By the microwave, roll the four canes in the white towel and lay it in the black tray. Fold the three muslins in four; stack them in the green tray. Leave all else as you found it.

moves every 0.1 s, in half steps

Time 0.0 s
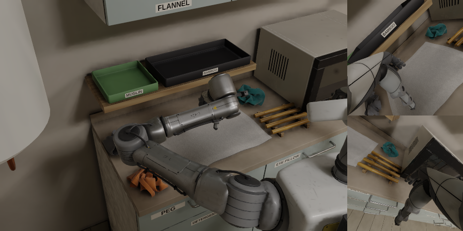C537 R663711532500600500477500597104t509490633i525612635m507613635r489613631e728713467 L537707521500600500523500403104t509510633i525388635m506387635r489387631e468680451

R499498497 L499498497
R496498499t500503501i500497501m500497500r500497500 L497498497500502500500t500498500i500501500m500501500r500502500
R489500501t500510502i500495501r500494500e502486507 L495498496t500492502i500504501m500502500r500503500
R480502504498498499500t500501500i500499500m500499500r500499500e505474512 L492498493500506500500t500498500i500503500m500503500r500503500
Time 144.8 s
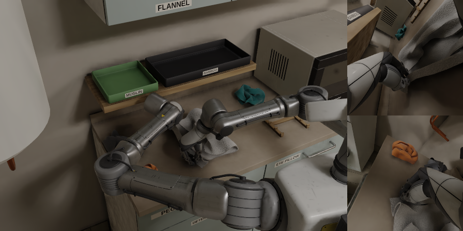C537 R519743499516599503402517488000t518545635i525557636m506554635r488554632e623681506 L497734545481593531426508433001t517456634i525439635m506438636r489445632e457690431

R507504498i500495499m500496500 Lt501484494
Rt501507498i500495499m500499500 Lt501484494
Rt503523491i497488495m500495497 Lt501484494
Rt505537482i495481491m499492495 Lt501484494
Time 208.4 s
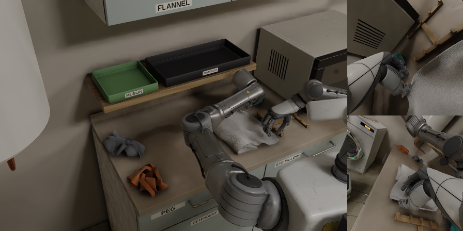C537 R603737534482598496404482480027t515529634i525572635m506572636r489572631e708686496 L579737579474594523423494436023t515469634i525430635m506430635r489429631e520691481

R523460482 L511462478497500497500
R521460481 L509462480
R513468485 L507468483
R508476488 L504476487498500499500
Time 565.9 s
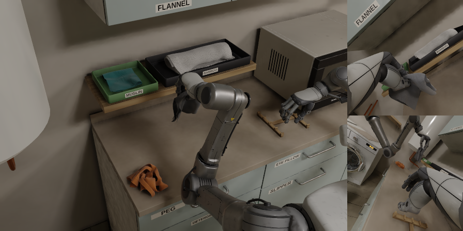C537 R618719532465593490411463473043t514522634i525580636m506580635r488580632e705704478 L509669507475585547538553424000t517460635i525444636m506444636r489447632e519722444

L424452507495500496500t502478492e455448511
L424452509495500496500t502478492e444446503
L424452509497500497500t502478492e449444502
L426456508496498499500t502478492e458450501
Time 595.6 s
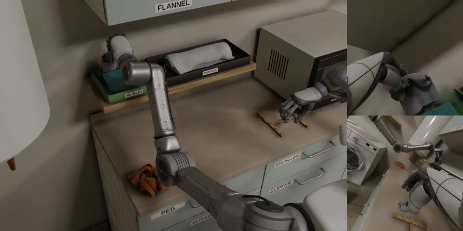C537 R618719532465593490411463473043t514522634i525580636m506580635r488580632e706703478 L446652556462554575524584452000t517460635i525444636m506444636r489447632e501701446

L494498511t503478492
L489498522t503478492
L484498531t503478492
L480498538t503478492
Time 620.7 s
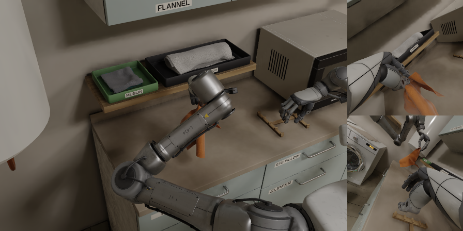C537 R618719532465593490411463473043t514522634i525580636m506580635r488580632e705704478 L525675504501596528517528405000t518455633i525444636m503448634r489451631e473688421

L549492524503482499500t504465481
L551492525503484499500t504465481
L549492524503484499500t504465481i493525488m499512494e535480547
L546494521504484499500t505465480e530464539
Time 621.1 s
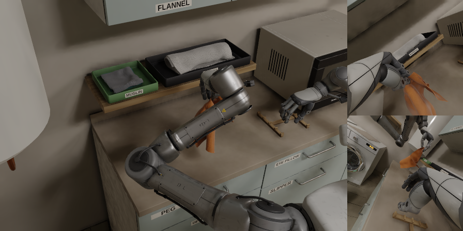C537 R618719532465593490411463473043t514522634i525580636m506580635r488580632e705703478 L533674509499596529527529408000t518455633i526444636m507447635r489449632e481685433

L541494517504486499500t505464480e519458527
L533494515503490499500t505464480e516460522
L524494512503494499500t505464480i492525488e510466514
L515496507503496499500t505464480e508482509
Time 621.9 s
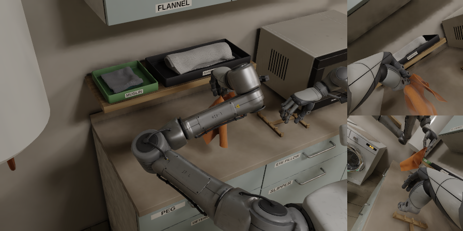C537 R618719532465593490411463473043t514522634i525580636m506580635r488580632e705704478 L543674514496595532537531412000t518456634i526445636m507448636r489449632e485675438

L499496497500500500500t505462479i492525487
Lt505462479m497513492
Lt505462479
Lt505462479
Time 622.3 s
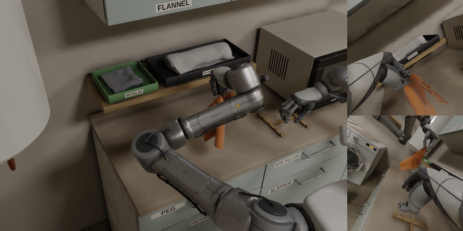C537 R618719532465593490411463473043t514522634i525580636m506580635r488580632e705704478 L543673514496595532537531412000t518455634i527445636m509447636r489449632e485675438

Lt505462479
Lt505462479
Lt505463479
Lt505463479
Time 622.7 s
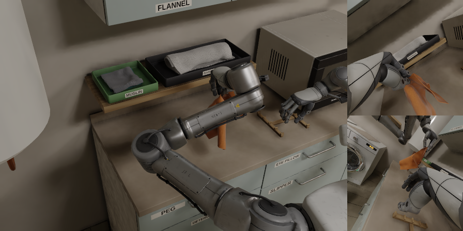C537 R618719532465593490411463473043t514522634i525580636m506580635r488580632e705704478 L543673514496595532537531412000t518455634i527444636m509446636r489449632e484675438

Lt505463479
Lt505463479
Lt505463479
Lt505463479
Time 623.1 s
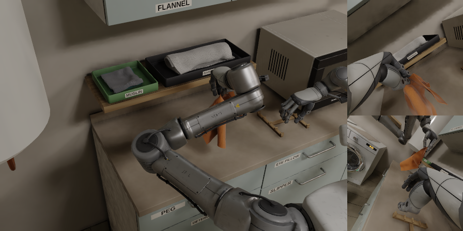C537 R618719532465593490411463473043t514522634i525580636m506580635r488580632e705704478 L543673514496595532537531412000t518455633i527444636m509446636r489449632e484675438

Lt505463479
Lt505463479
Lt505463479
Lt505463479
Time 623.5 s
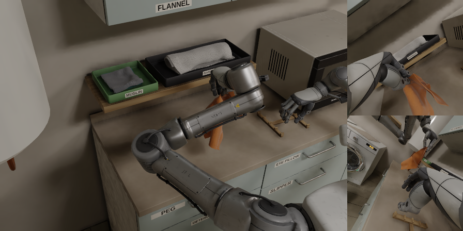C537 R618719532465593490411463473043t514522634i525580636m506580635r488580632e705704478 L543673514496595532537531412000t518455633i527444636m509446636r489449632e484675438

Lt505463479
Lt505463479
Lt505463479
Lt505463479
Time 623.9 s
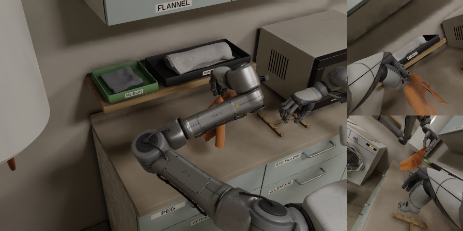C537 R618719532465593490411463473043t514522634i525580636m506580635r488580632e705704478 L543673514496595532537531412000t518455633i527444636m509446636r489449632e484675438

Lt505463479
Lt505463479
Lt505463479
Lt505463479
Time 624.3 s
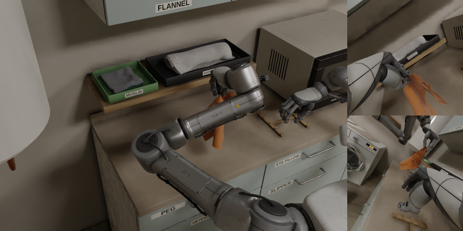C537 R618719532465593490411463473043t514522634i525580636m506580635r488580632e705704478 L543673514496595532537531412000t518455633i527444636m509446636r489449632e484675438

Lt505463479
Lt505463479
Lt505463479
Lt505463479
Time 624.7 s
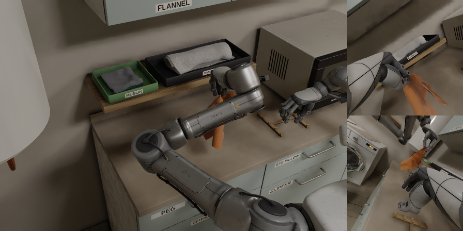C537 R618719532465593490411463473043t514522634i525580636m506580635r488580632e705704478 L543673514496595532537531412000t518455633i527444636m509446636r489449632e484675438

Lt505463479
Lt505463479
Lt505463479
Lt505463479
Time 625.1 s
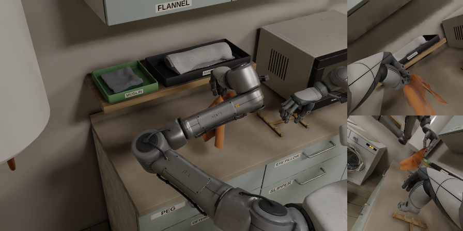C537 R618719532465593490411463473043t514522634i525580636m506580635r488580632e705704478 L543673514496595532537531412000t518455633i527444636m509446636r489449632e484675438

Lt505463479
Lt505463479
Lt505463479
Lt505463479
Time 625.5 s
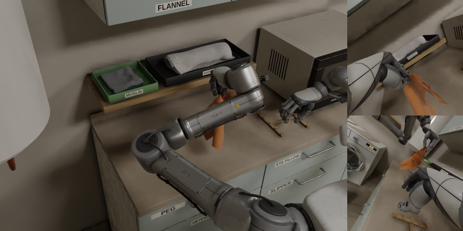C537 R618719532465593490411463473043t514522634i525580636m506580635r488580632e705704478 L543673514496595532537531412000t518455633i527444636m509446636r489449632e484675438

Lt505463479
Lt505463479
Lt505463479
Lt505463479
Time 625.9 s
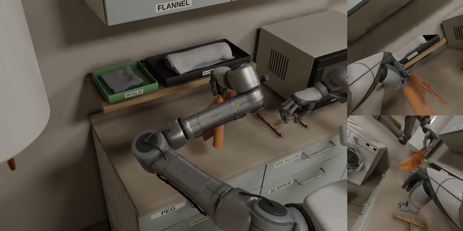C537 R618719532465593490411463473043t514522634i525580636m506580635r488580632e705704478 L543673514496595532537531412000t518455633i527444636m509446636r489449632e484675438

Lt505463479
Lt505463479
Lt505463479
Lt505463479
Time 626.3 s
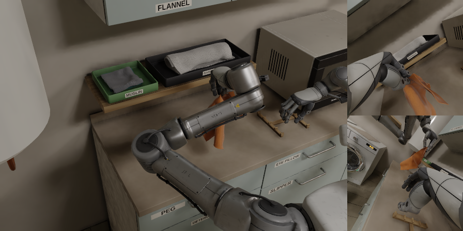C537 R618719532465593490411463473043t514522634i525580636m506580635r488580632e705704478 L543673514496595532537531412000t518455633i527444636m509446636r489449632e484675438

Lt505463479
Lt505463479
Lt505463479
Lt505463479
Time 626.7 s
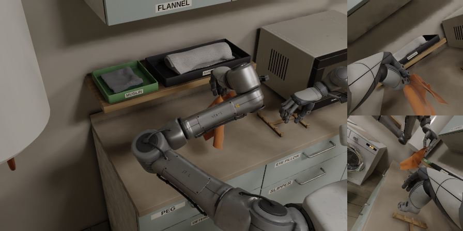C537 R618719532465593490411463473043t514522634i525580636m506580635r488580632e705704478 L543673514496595532537531412000t518455633i527444636m509446636r489449632e484675438

Lt505463479
Lt505463479
Lt505463479
Lt505463479
R499496497498502499500 Lt505463479
R497494495498506499500 Lt505463479
R496492494496512499500 Lt505463479
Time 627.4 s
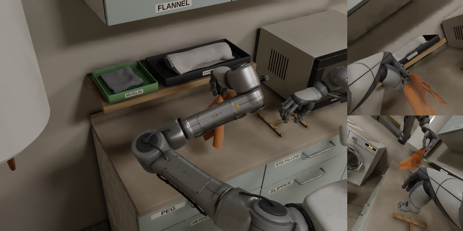C537 R618719531465593490410463475043t514522634i525580636m506580635r488580632e706704478 L542673514496595532537531412000t518455633i527444636m509446636r489449632e484675438

R494488492494516498500 Lt505463479
R494486492493522496500 Lt505463479
R492484491491526495500 Lt505463479
R490482491489528496500 Lt505463479
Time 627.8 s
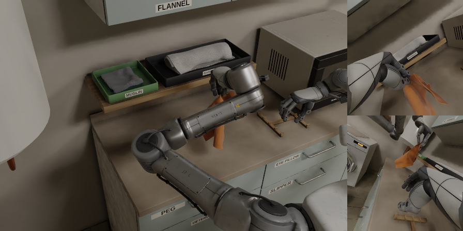C537 R616717530466593490407465491043t514522634i525580636m506580635r488580632e709703476 L543673514496595532537531412000t518455633i527444636m509446636r489449632e484675438

R489480488488530498500i500499500m500499500e521490492 Lt505463479
R490480486488534498500 Lt505463479
R490480486485536500500 Lt505463479
R487480487485536500500 Lt505463479
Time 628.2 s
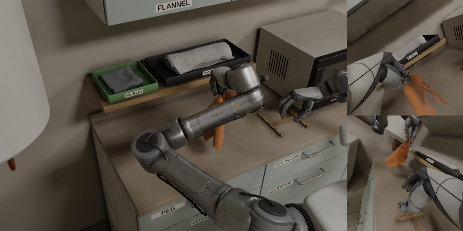C537 R614713528465593489407467517042t514522634i525580636m506580635r488580632e715701474 L543673514496595532537531412000t518455633i527444636m509446636r489449632e485675438

R487478487485536501500 Lt505463479
R487478487485534501500 Lt505463479
R488480486484534503500 Lt505463479
R488480486486532504500 Lt505463479
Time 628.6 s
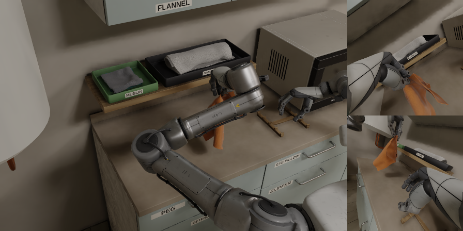C537 R612709526462592488415470543042t514522634i525579636m506580635r488580632e719699472 L543673514496595532537531412000t518455633i527444636m509446636r489449632e485675438

R488482486487530506500 Lt505463479
R488484486487530506500 Lt505463479
R486484485487528506500 Lt505463479
R487480483489528507500 Lt505463479
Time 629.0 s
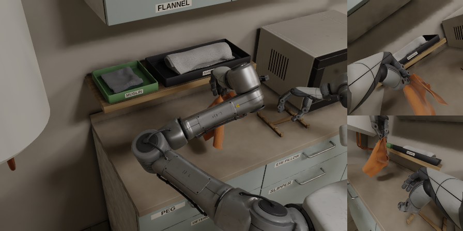C537 R609705524455589488428472563042t514522634i525579636m506580635r488580632e720700471 L543673514496595532537531412000t518455633i527444636m509446636r489449632e485675438

R485480481489528507500 Lt505463479
R484480478489528509500 Lt505463479
R484480478489528509500 Lt505463479
R482480477490530512500t500501500 Lt505463479
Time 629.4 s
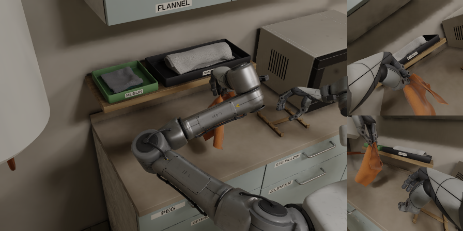C537 R606701520448585491444474578042t514522634i525579636m506580635r488580632e719704470 L543673514496595532537531412000t518455633i527444636m509446636r489449632e485675438

R480480477490530512500 Lt505463479
R480480477490528512500 Lt505463479
R480480477492528512500 Lt505463479
R479482474493528515500 Lt505463479
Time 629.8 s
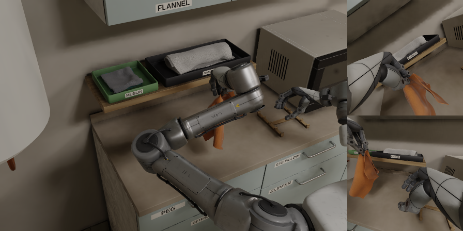C537 R601697516440580498464475590041t514522634i525579636m506580635r488580632e714710471 L542673514496595532537531412000t518455633i527444636m509446636r489449632e485675438

R479484474493526515500 Lt505463479
R476484476494526513500i500499500r500499500 Lt505463479
R476486476496526513500 Lt505463479
R474488475496526513500 Lt505463479
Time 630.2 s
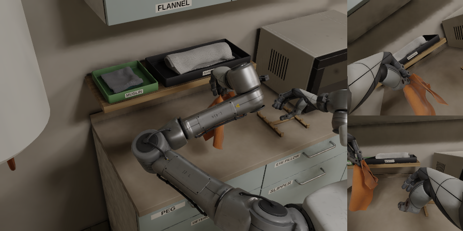C537 R597694512433574506483477596041t514522634i525579636m506579635r488580632e705716472 L543673514496595532537531412000t518455633i527444636m509446636r489449632e485675438

R474492477496524513500 Lt505463479
R473492479498524514500 L501498498t505463479
R473496481500522515500 Lt505463479
R471498480500522515500 Lt505463479
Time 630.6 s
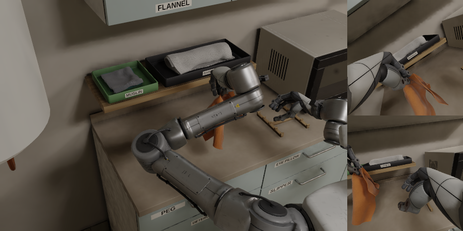C537 R592692508428567517502478598041t514522634i525579636m506579635r488579632e694723473 L542673514496595532537531412000t518455633i527444636m509446636r489449632e485675438

R467502479499522516500 Lt505463479
R465502478501524517500e432528497 Lt505463479
R462502480501524517500e430526494 Lt505463479
R460500481501524515500e428524494 Lt505463479
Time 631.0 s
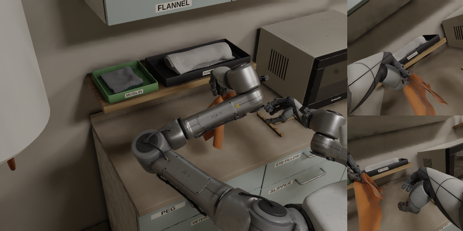C537 R585692505424558529521480596041t514523634i525579636m506579635r488579632e679729472 L542673514496595532537531412000t518455633i527444636m509446636r489449632e485675438

R460500481503522516500e430522490 Lt505463479
R462500481504518514500e438518491 Lt505463479
R465500485503516511500e446514493 Lt505463479
R468500490501512509500 Lt505463479
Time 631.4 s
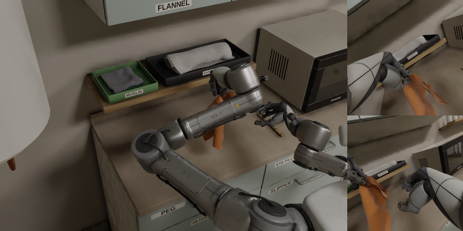C537 R576692502424548543539482590041t514523634i525579636m506579635r488579632e666733470 L542673514496595532537531412000t518455633i527444636m509446636r489449632e485675438

R471500493 Lt505463479
R473500500501502503500m500499500 Lt505463479
R474502509i500499500m500501500 Lt505463479
R472504516t500504500i500497500m500499500 Lt505463479
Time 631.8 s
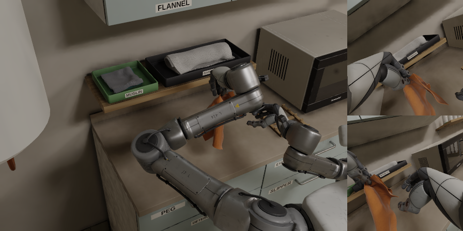C537 R569692502424546545542482589040t514522634i525578636m506579635r488579632e659733470 L542673514496595532537531412000t518455633i527444636m509446636r489449632e485675438

R470504522t500501500i500499500m500499500r500499500e489490507 Lt505463479
R471504526i500501500m500499500 Lt505463479
R476504524i500501500m500499500 Lt505463479
R482502517 Lt505463479
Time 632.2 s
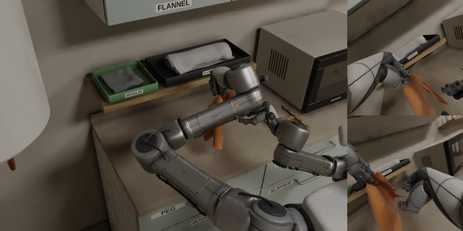C537 R563694507424546545542482589038t514524634i525578636m506578635r488578632e656732471 L542673514496595532537531412000t518455633i527444636m509446636r489449632e485675438

R490500512 Lt505463479
Lt505463479
Lt505463479
Lt505463479
Lt505463479
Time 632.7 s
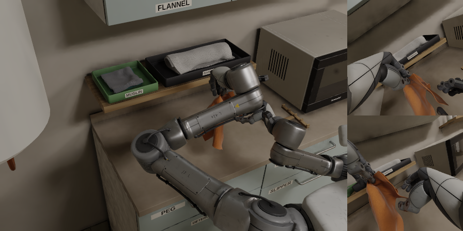C537 R561694509424546545542482589038t514524634i525578636m506578635r488578632e656731471 L542673514496595532537531412000t518455633i527444636m509446636r489449632e485675438

Lt505463479
Lt505463479
Lt505463479
R505498497 Lt505463479
Lt505463479
Lt505463479
Lt505463479
Ri500499500r500499500 Lt505463479
R500498500t500503500i500497500m500497500r500497500 Lt505463479
Rt500506499i499496499m500499500r500494500 Lt505463479
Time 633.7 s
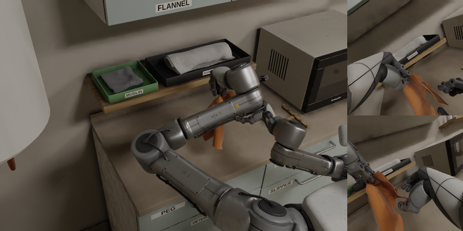C537 R562694509424546545542482589038t514524634i525577636m506578635r488578632e656731471 L542673514496595532537531412000t518455633i527444636m509446636r489449632e485675438

R498496499t500499500i500499500r500498500 Lt505463479
R498496499t500501500i500497500m500498500r500497500 Lt505463479
Rt500502500i500496500m500495500r500495500 Lt505463479
Rt501503500i500495500 Lt505463479
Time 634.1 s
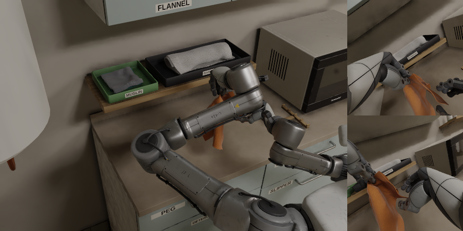C537 R561694509424546545542482589031t515526634i525573635m506574635r488572632e655731471 L542673514496595532537531412000t518455633i527444636m509446636r489449632e485675438

Rt501503500i500495500m500495500r500494500 Lt505463479
Rt500503500i500496500m500495500r500494500 Lt505463479
Ri500495500m500495500r500494500 Lt505463479
Rt500503500i500495500m500495500r500494500 Lt505463479
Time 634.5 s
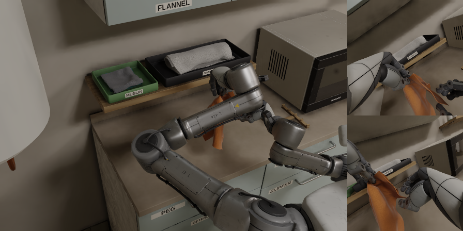C537 R561694509424546545542482589022t515530634i525567635m506568635r488565632e655731471 L542673514496595532537531412000t518455633i527444636m509446636r489449632e485675438

Rt500503500i500495500m500495500r500494500 Lt505463479
Rt501503500i500495500m500495500r500494500 Lt505463479
Rt501504500i500495500m500495500r500494499 Lt505463479
Ri500495500m500495500 Lt505463479
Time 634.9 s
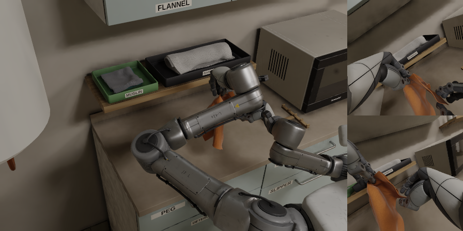C537 R561694509424546545542482589013t516533634i525562636m506563635r488558632e655731471 L542673514496595532537531412000t518455633i527444636m509446636r489449632e485675438

Rt501504501i500495500m500495500r500498500 Lt505463479
Rt501504501i500495500m500495500 Lt505463479
Rt501504500m500496500 Lt505463479
Rt501506500i500496500m500495500r500498500 Lt505463479
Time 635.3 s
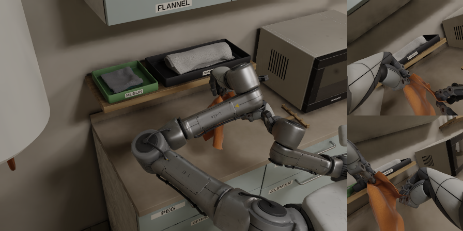C537 R561694509424546545542482589002t516538635i525555636m506556635r488556632e655731471 L542673514496595532537531412000t518455633i527444636m509446636r489449632e485675438

Rt501506500i500495499m500495500r500496500 Lt505463479
Rt501505500 Lt505463479
Rt501507500 Lt505463479
Rt501509497i498495498m500497498 Lt505463479
